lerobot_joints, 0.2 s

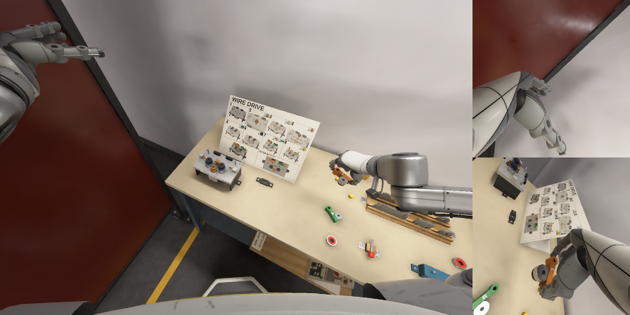R joints 26 92 -72 126 5 -30 60, 488 -412 197, 14 -22 -97, 85 52 1, 42, tips 12 11 134, 17 89 135, 7 49 68, -11 47 60. L joints 25 72 12 144 -147 77 -41, 552 289 635, 83 -55 -10, -56 -82 -7, 104, tips 9 10 133, 25 -112 135, 6 -113 135, -11 -113 131. Torso joints 887. Base. Camera 129 -5 779, 62 -3 -78, -5 -100 0
{"right_j1.pos": 26.1, "right_j2.pos": 91.7, "right_j3.pos": -72.1, "right_j4.pos": 125.6, "right_j5.pos": 4.9, "right_j6.pos": -29.6, "right_j7.pos": 59.8, "right_grip.pos": 40, "right_thumb_x.pos": 12.0, "right_thumb_y.pos": 10.6, "right_thumb_z.pos": 133.7, "right_index_x.pos": 16.8, "right_index_y.pos": 88.5, "right_index_z.pos": 135.2, "right_middle_x.pos": 7.1, "right_middle_y.pos": 48.7, "right_middle_z.pos": 67.6, "right_ring_x.pos": -10.7, "right_ring_y.pos": 46.8, "right_ring_z.pos": 60.2, "left_j1.pos": 24.5, "left_j2.pos": 72.4, "left_j3.pos": 11.8, "left_j4.pos": 143.7, "left_j5.pos": -147.1, "left_j6.pos": 76.6, "left_j7.pos": -41.0, "left_grip.pos": 100, "left_thumb_x.pos": 8.8, "left_thumb_y.pos": 9.9, "left_thumb_z.pos": 133.1, "left_index_x.pos": 24.9, "left_index_y.pos": -112.5, "left_index_z.pos": 134.8, "left_middle_x.pos": 6.5, "left_middle_y.pos": -112.5, "left_middle_z.pos": 135.3, "left_ring_x.pos": -11.4, "left_ring_y.pos": -113.3, "left_ring_z.pos": 131.3, "t1.pos": 887.1, "forward.pos": 0.0, "left.pos": 0.0, "turn_left.pos": 0.0}

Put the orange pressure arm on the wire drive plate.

{"right_j1.pos": 31.1, "right_j2.pos": 86.1, "right_j3.pos": -74.2, "right_j4.pos": 129.8, "right_j5.pos": 8.2, "right_j6.pos": -37.9, "right_j7.pos": 56.1, "right_grip.pos": 26, "right_thumb_x.pos": 12.1, "right_thumb_y.pos": 28.6, "right_thumb_z.pos": 131.8, "right_index_x.pos": 17.9, "right_index_y.pos": 70.7, "right_index_z.pos": 133.3, "right_middle_x.pos": 7.2, "right_middle_y.pos": 47.9, "right_middle_z.pos": 68.2, "right_ring_x.pos": -10.7, "right_ring_y.pos": 46.1, "right_ring_z.pos": 60.5, "left_j1.pos": 24.3, "left_j2.pos": 72.4, "left_j3.pos": 11.9, "left_j4.pos": 143.8, "left_j5.pos": -147.2, "left_j6.pos": 76.4, "left_j7.pos": -41.0, "left_grip.pos": 100, "left_thumb_x.pos": 8.8, "left_thumb_y.pos": 9.9, "left_thumb_z.pos": 133.1, "left_index_x.pos": 24.9, "left_index_y.pos": -112.5, "left_index_z.pos": 134.8, "left_middle_x.pos": 6.5, "left_middle_y.pos": -112.5, "left_middle_z.pos": 135.3, "left_ring_x.pos": -11.4, "left_ring_y.pos": -113.3, "left_ring_z.pos": 131.3, "t1.pos": 888.2, "forward.pos": 0.0, "left.pos": 0.1, "turn_left.pos": 0.0}
